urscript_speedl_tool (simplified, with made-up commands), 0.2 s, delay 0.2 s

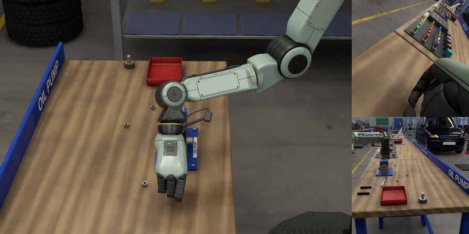R -10 1021 1162, 1 100 0, -5 0 -100, 1, tips 23 41 129, 24 70 131, 8 53 81, -13 49 72. Base. Camera 1859, -1 56 83, 100 2 0

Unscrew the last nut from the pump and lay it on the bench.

speedl(in_tool([-0.001, 0.001, 0.025, 0.00, 0.00, 0.00]), a=5)
rq_move(255)
set_thumb([0.000, 0.000, 0.000])
set_index([0.000, 0.000, 0.000])
set_middle([0.000, 0.000, 0.000])
set_ring([0.000, 0.000, 0.000])
set_base([0.000, 0.000, 0.00])
